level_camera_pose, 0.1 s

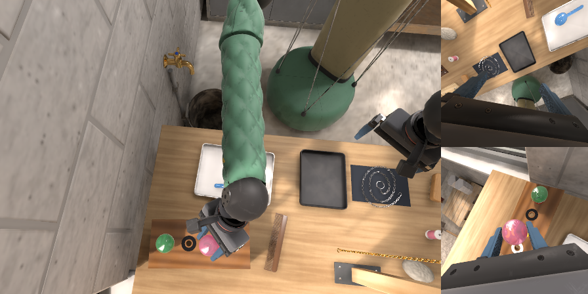R -27 695 -21, -36 83 -43, -57 17 80, 49. L 367 592 180, 0 100 0, -70 0 72, 110. Camera 912, 0 95 31, 100 0 0
R493674245464583457443517580049 L592648295500600500430500572110

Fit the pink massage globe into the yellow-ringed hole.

R493676245464583456443517580039
